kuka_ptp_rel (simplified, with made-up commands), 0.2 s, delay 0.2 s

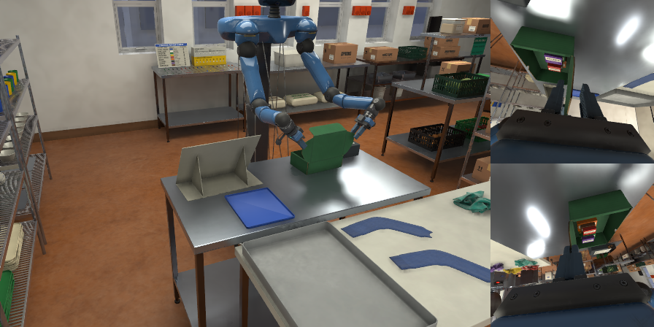R joints 10 34 67 43 -106 -88, 620 -167 192, -1 67 -75, -100 2 4, 2. L joints 12 38 61 42 -107 -94, 630 184 194, -4 -67 -74, 100 -5 -1, 32. Torso joints 828. Base. Camera 2038 -1325 927, -79 45 -42, 49 87 2

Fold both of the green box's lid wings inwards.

R: PTP_REL {A1 0.05, A2 -6.81, A3 10.92, A4 -0.54, A5 4.03, A6 8.44}
R: GRIP(0.0)
L: PTP_REL {A1 0.75, A2 -7.11, A3 11.68, A4 0.93, A5 3.32, A6 8.64}
L: GRIP(2.7)
